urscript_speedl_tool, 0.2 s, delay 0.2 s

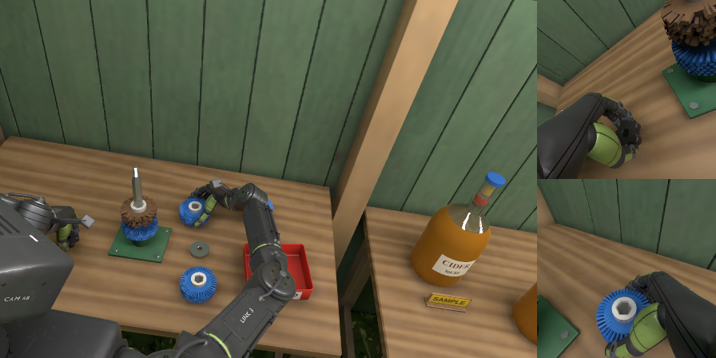R -82 882 830, -60 79 -14, -23 0 97, 87, tips 15 -4 124, 22 98 125, 4 98 125, -13 94 122, -27 89 109. L -381 869 668, 0 100 0, 10 0 -99, 24, tips 13 -27 124, 26 -66 126, 4 -66 125, -10 -43 56, -22 -42 51. Base. Camera 1674, 10 66 75, 99 -15 0

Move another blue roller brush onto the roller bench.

speedl(in_tool([0.049, -0.007, -0.088, 0.00, 0.00, 0.00]), a=5) # right
rq_move(0) # right
set_thumb([0.000, 0.005, 0.000]) # right
set_index([0.000, 0.000, 0.000]) # right
set_middle([0.000, -0.005, 0.004]) # right
set_ring([0.000, 0.000, 0.000]) # right
set_little([0.000, 0.000, 0.000]) # right
speedl(in_tool([0.000, 0.000, 0.000, 0.00, 0.00, 0.00]), a=5) # left
rq_move(231) # left
set_thumb([0.000, 0.000, 0.000]) # left
set_index([0.000, 0.000, 0.000]) # left
set_middle([0.000, 0.000, 0.000]) # left
set_ring([0.000, 0.000, 0.000]) # left
set_little([0.000, 0.000, 0.000]) # left
set_base([0.000, 0.000, 0.00])
